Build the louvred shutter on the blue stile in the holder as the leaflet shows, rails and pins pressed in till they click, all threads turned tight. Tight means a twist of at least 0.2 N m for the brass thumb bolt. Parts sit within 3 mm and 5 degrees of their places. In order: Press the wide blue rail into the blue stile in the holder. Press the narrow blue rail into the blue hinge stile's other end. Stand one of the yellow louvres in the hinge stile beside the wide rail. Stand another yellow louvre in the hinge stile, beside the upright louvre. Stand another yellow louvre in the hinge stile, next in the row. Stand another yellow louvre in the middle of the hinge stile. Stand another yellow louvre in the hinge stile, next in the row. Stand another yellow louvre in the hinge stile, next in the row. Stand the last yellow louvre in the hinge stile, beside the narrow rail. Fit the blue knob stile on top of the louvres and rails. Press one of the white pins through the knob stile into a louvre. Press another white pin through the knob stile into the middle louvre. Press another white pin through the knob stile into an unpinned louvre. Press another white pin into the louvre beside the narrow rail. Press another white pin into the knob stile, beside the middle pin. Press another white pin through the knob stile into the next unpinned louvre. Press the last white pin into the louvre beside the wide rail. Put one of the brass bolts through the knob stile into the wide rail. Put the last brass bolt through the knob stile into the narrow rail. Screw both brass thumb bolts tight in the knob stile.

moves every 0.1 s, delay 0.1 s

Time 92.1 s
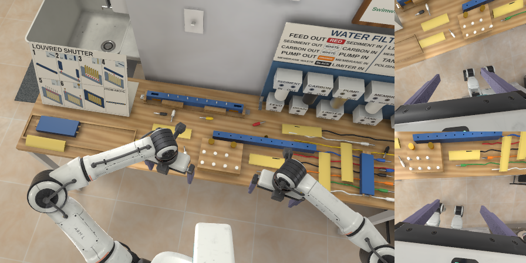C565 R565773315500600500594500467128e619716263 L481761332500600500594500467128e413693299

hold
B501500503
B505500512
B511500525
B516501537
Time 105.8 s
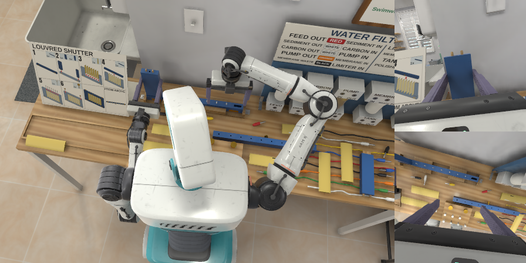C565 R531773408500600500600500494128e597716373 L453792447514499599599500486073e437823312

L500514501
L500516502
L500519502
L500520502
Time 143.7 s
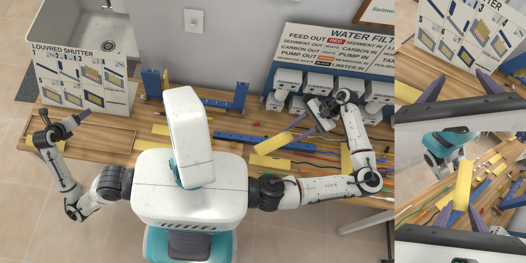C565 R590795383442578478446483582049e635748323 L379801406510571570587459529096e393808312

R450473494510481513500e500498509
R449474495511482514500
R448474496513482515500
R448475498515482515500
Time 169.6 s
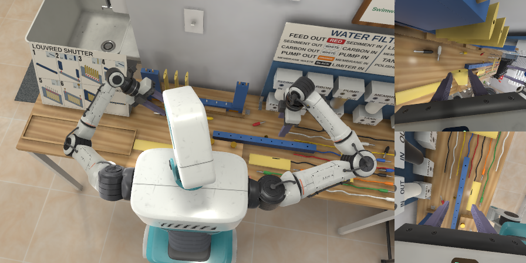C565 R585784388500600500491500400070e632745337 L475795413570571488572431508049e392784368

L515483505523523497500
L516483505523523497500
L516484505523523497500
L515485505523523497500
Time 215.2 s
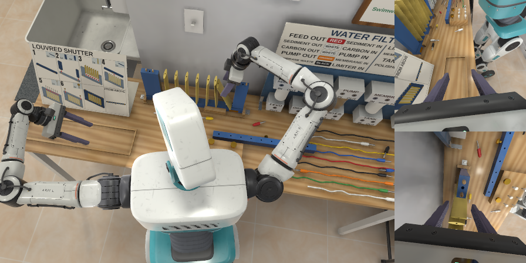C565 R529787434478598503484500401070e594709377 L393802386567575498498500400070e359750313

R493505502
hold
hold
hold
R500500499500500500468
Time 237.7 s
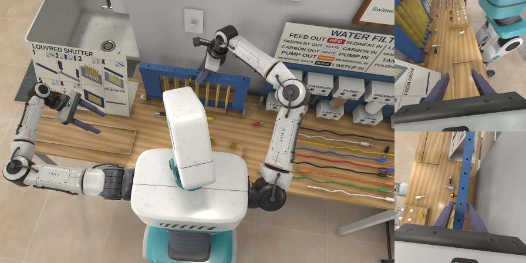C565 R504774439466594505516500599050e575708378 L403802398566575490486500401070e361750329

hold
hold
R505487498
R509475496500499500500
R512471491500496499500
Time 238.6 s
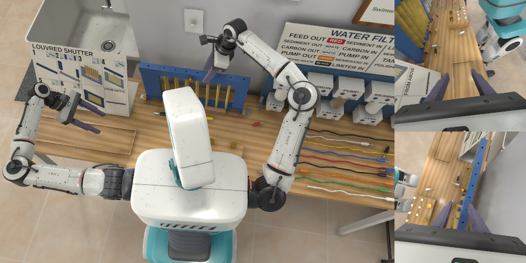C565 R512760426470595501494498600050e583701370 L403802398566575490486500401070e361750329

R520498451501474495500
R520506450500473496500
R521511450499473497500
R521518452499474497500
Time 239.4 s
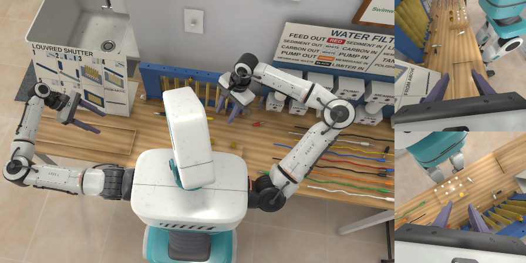C565 R530773386484597484427499568050e606706359 L403802398566575490486500401070e361750329

R515535463497479500500
R515537465497481500500
R514539467498482500500
R513540468498483501500
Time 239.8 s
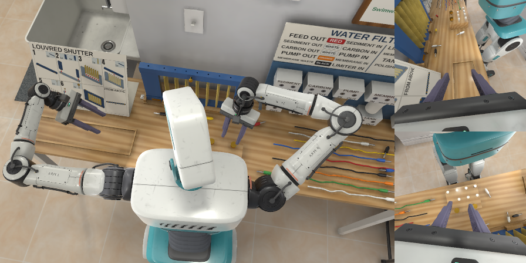C565 R537791369490597476409501540050e612714358 L403802398566575490486500401070e361750329

R513540469497484501500
R512538473497485501500e507517502
R510535477498487501500e505514502
R507528482499490501500
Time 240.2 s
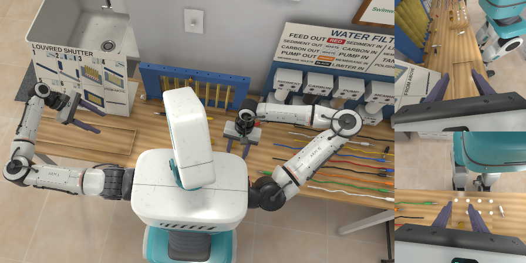C565 R542806359494595471402501522050e616721359 L403802398566575490486500401070e361751329

R505520486499493501500
R503511493
R501503498500499500500
R500500500
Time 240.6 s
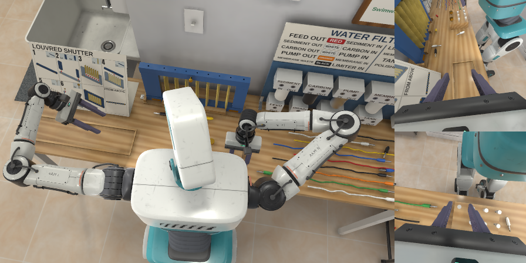C565 R543811355495595470401500516050e616724359 L403802398566575490486500401070e361751329

hold
hold
R501507501500500500484
R502514501
R501515500
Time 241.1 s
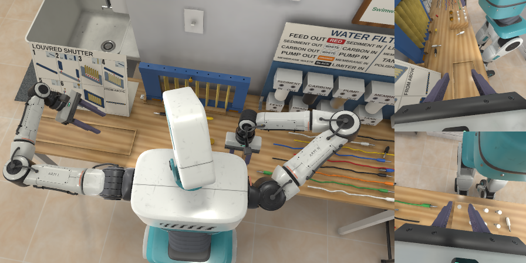C565 R544814355495595470401500515050e616726360 L403802398566575490486500401070e361751329

R500511500
R500506500
hold
hold
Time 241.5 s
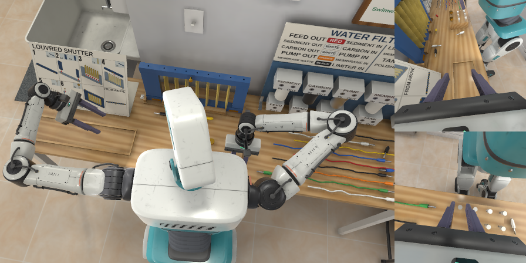C565 R544818355495595470401500515034e616728361 L403802398566575490486500401070e361751329

hold
hold
hold
R500500500500500500466
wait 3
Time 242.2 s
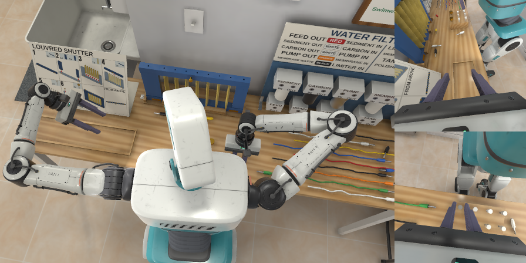C565 R544817355495595470401500515012e616727361 L403802398566575490486500401070e361751329

hold
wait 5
R500486500
R500472500
R498465503500503499500
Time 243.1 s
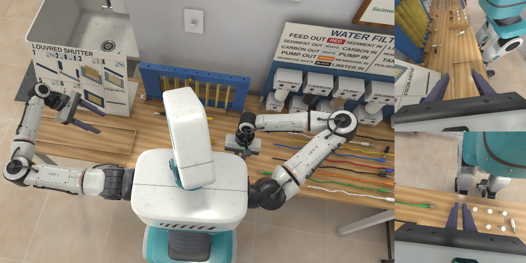C565 R544813355495595470401500515012e617725359 L403802398566575490486500401070e361751329

R496463509500506499500e497481493
R492464519501511499500e495479495
R488465527502516498500
R485466533502520498500
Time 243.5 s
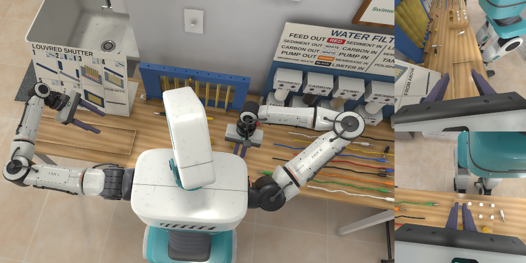C565 R541798361493596472404501528012e615717357 L403802398566575490486500401070e361750329

R484467537503522498500
R484468539503523499500
R483469539503524499500
R483469540502524499500
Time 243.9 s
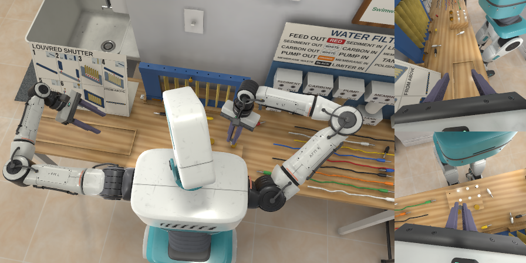C565 R534783377487597479419502558012e609709358 L403802398566575490486500401070e361750329

R483470540502524500500
R483471541502525501500e481483504
R483471541502525501500
R482472542502525501500
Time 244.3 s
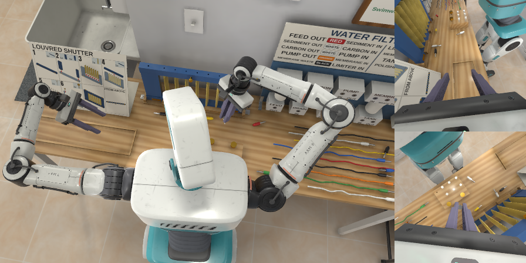C565 R526770395481597487446500584012e600702361 L403802398566575490486500401070e361750329

R482474542501526502500
R482474543500527503500
R482475544500526504500
R482478543500525504500
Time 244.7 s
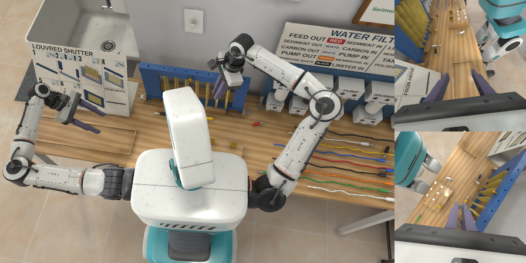C565 R518758413475597496482500598012e588698365 L403802398566575490486500401070e361750329

R484482542500524504500
R490489538500518503500
R495496534501511502500
R500502527501505501500
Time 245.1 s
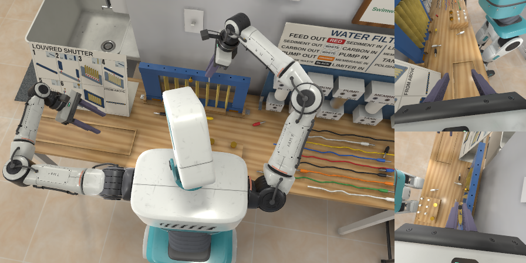C565 R512751430470595503513501599012e578699371 L403802398566575490486500401070e361750329

R502504520
R502503511
hold
R500500500
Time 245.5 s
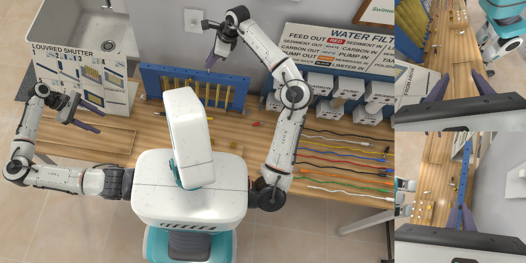C565 R513753438470595505515500599012e575701373 L403802398566575490486500401070e361750329

hold
hold
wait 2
R500500499500500502500
R500500499499500503500
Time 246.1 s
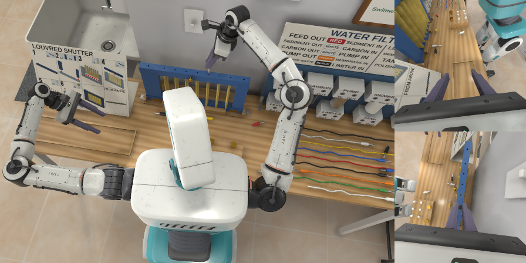C565 R512753437469595505515500599012e576701373 L403802398566575490486500401070e361750329

hold
R499500500500500501500
hold
hold
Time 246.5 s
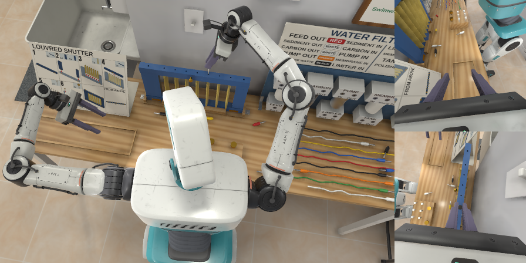C565 R512753437467594504515501599012e577702373 L403802398566575490486500401070e361750329

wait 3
R501500500
R501501501
R501503501
R500504500
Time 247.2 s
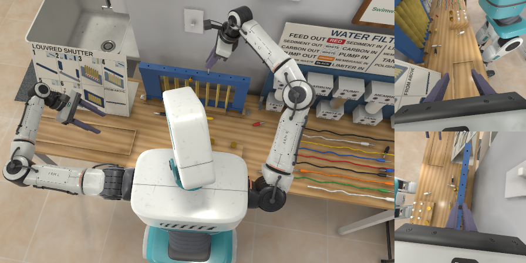C565 R513753437467594504515501599012e577702373 L403802398566575490486500401070e361750329

R500504500
R500504500
R500504500
R500504500
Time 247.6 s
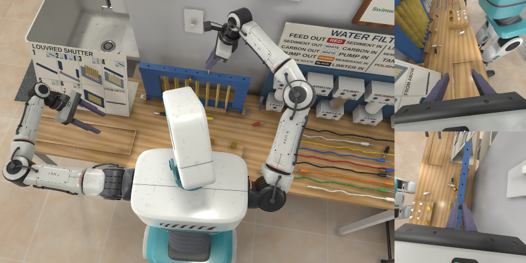C565 R512755437467594504515501599012e577702373 L403802398566575490486500401070e361750329

R500504500
hold
hold
hold
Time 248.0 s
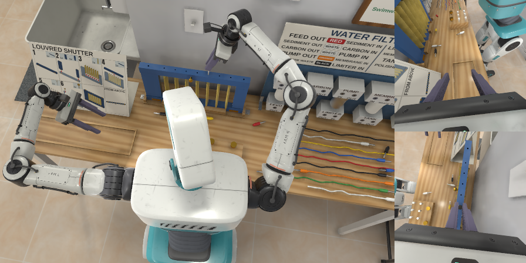C565 R513756437467594504515501599012e578703374 L403802398566575490486500401070e361750329

R500505500
R500511500
R500515500
R500516500
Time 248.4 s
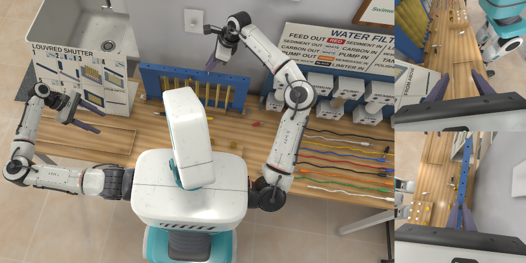C565 R512760437467594504515501599012e579704374 L403802398566575490486500401070e361750329

R500515500
R500514500
R500512500
R501510500
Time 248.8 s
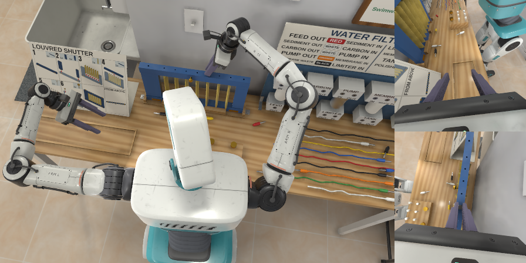C565 R512766437467594504515501599012e580706375 L403802398566575490486500401070e361750329

R501508500e500499499
R501511500
R501512500
R501513500
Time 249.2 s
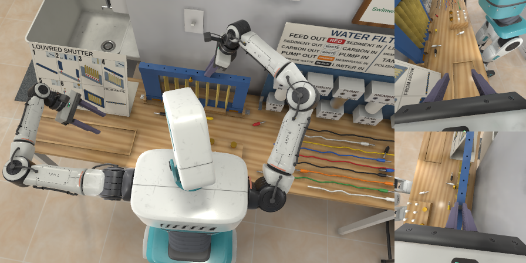C565 R512766437466594505515500599012e581705374 L403802397566575490486500401070e361750329

hold
hold
R501507501499500498522
R501501500
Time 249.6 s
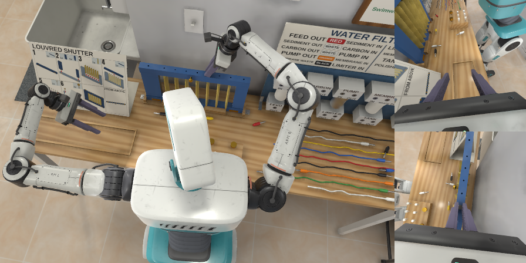C565 R512766437466594505515500599012e581705374 L403802398566575490486500401070e361751329

R501500500499500499500
hold
R500499500
hold
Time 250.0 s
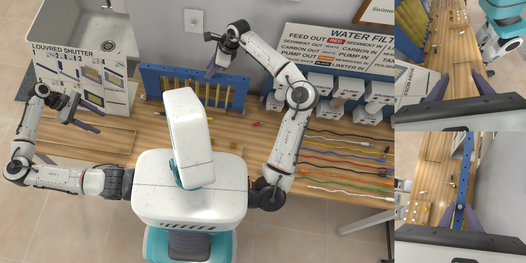C565 R513766437467594504515501599034e580705374 L403802398566575490486500401070e361751329

hold
hold
R503491499
R506483496500498499500
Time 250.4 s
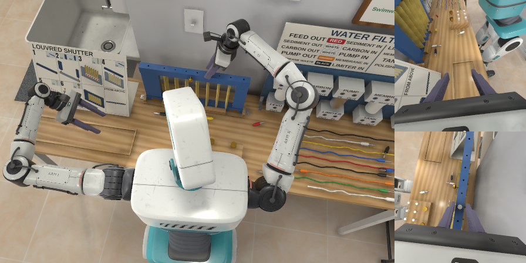C565 R513765437467594504515501599034e580704374 L403802398566575490486500401070e361751329

R508484488501494499500
R508492478501489498500
R508500468501482497500
R508505459501477496500
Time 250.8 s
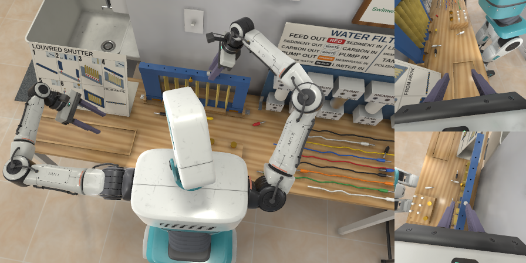C565 R517761428469595501499499600034e585702370 L403802398566575490486500401070e361751329

R509512454501474495500
R509516451501473496500
R509520451500473497500
R509523453499473497500
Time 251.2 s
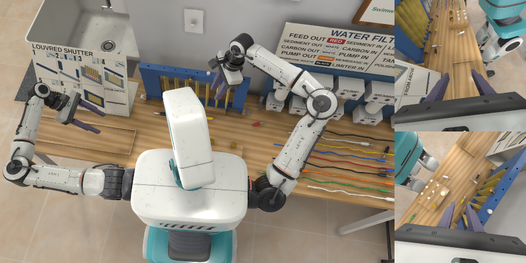C565 R521767408476597492460498592034e595703365 L403802398566575490486500401070e361751329

R509527454499474498500
R508529456499475499500
R508530457498476499500e512509498
R508532458497476499500e509510500
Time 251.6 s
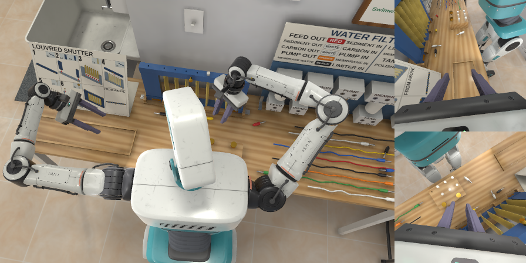C565 R525781386485597482425500567034e602707363 L403802398566575490486500401070e361750329

R508534460497477500500e509513502
R508535462498479501500
R507536463498479501500
R507537465497480501500
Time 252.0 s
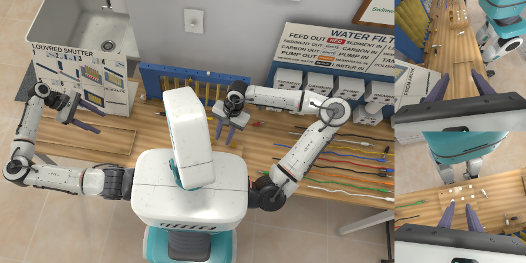C565 R528795371490597476409501542034e605713365 L403802398566575490486500401070e361750329

R506535468497482501500
R505532472498485502500
R504525478498488501500
R503518485498491501500
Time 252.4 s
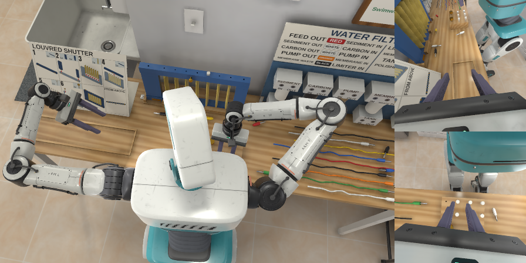C565 R531809359494595471402500520034e605720369 L403802398566575490486500401070e361750329

R501510492
hold
R501500500500500500500
hold
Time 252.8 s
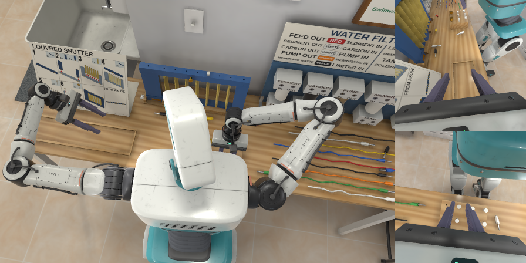C565 R531811357495595470401500515034e605721369 L403802398566575490486500401070e361750329

R500500500
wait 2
R501507500
R501514499
R501515499e497503504
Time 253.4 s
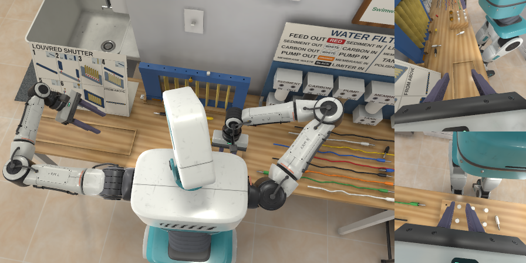C565 R532814357495595470401500515034e605723370 L403802398566575490486500401070e361750329

R500511500e497502503
R500506501
R500502500
hold
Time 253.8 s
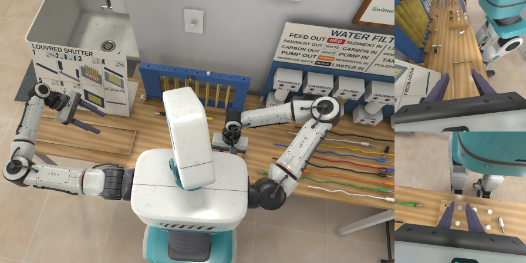C565 R532818357495595469401500515034e604724371 L403802398566575490486500401070e361751329

hold
R500500500500500500466
hold
hold
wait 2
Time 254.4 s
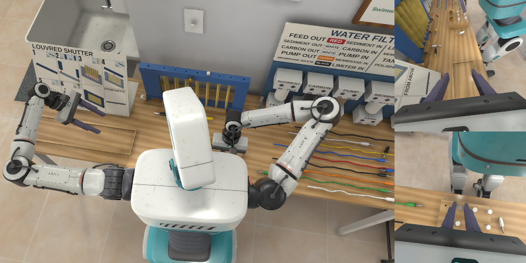C565 R532818357495595470401500516012e604724371 L403802398566575490486500401070e361751329

hold
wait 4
R500486500
R500472501
R498465504501502499500
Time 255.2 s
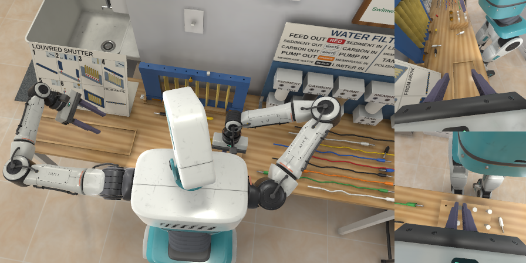C565 R532813357495595470401500516012e605721369 L403802398566575490486500401070e361751329

R496464509501506499500
R492464519501512499500
R489465528502516498500
R486466533502520498500e489480497
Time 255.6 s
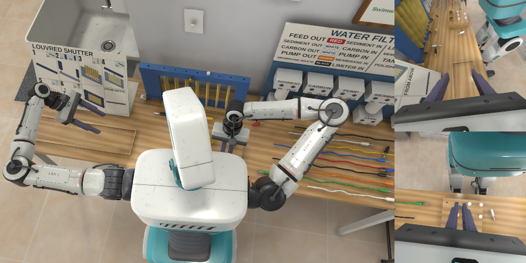C565 R529796365492596474405501531012e605714365 L403802398566575490486500401070e361751329

R484467536503522498500e488480497
R484468538503523499500e487482498
R484468539503524499500
R483469540502524500500
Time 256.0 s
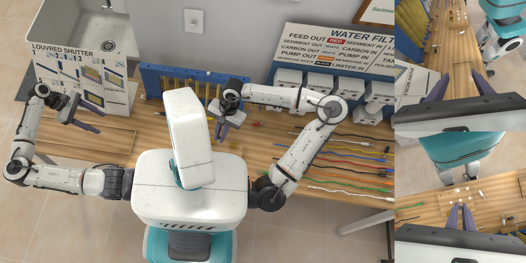C565 R522783379487597480419501558012e599705364 L403802398566575490486500401070e361750329

R483470540502524500500
R483471541502525501500
R483472541502525501500
R483472542501525502500
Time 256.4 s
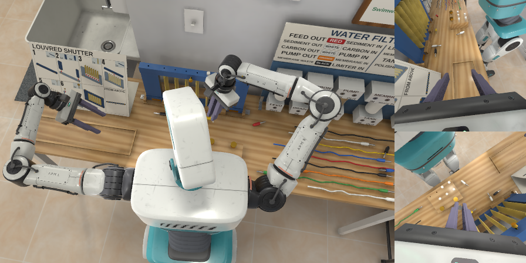C565 R514770396481597488446500584012e590700366 L403802398566575490486500401070e361750329

R483473543501526502500
R482475543501527503500
R482476543501526504500
R483477543500525504500
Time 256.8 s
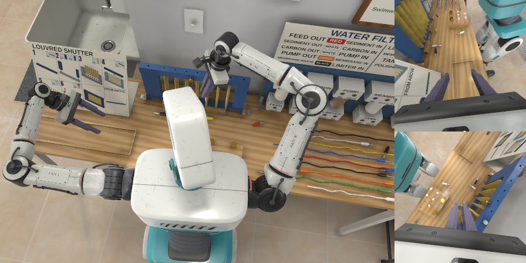C565 R506758415475597497482498598012e579697368 L403802398566575490486500401070e361750329

R484481542499524504500
R489489539500518503500
R495496534501511503500
R500502527501505502500
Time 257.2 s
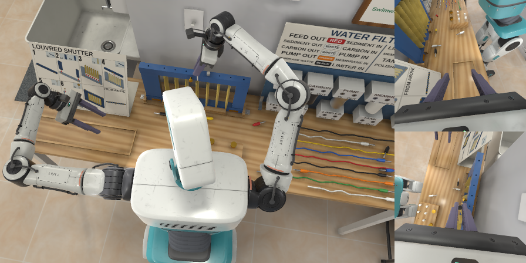C565 R500751432470595504513500599012e568699373 L403802398566575490486500401070e361750329

R502504520
R502503511
R501501504
hold
